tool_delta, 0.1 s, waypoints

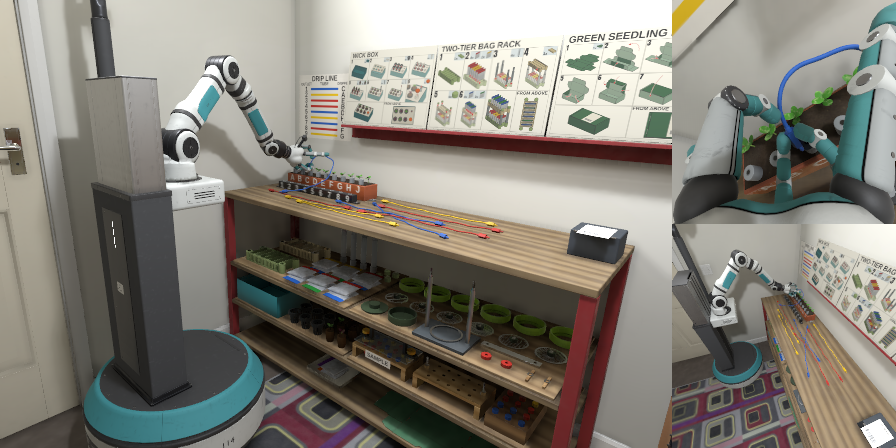R -108 265 2043, 71 34 62, -21 94 -28, 23, tips 0 -19 132, 111 -36 131, 12 16 132, -12 16 132, -113 -37 129. Base. Camera 1173, 1 27 96, 100 -2 0

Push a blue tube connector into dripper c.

R500501505501500500497t500501500i503499497m475495481r524500488l500500500 B500500500
